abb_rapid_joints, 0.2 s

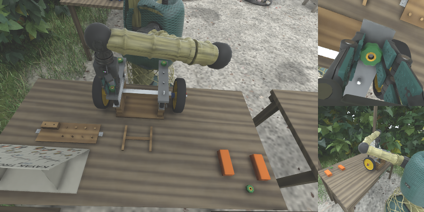R joints 108 10 -117 119 63 -101 98, 238 -691 260, 0 0 -100, -81 -59 0, 30. Torso joints 441. Base. Camera 629 -961 768, -28 51 -82, 82 57 8
MoveAbsJ [107.6,9.6,-117.4,118.8,62.6,-101.4,98.3], vmax, fine, tool0;
g_MoveTo 30.3;
Set_torso [440.9];
Set_base [0.0,0.0,0.0];

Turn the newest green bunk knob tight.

MoveAbsJ [107.6,9.6,-117.4,118.8,62.6,-101.4,98.5], vmax, fine, tool0;
g_MoveTo 22.4;
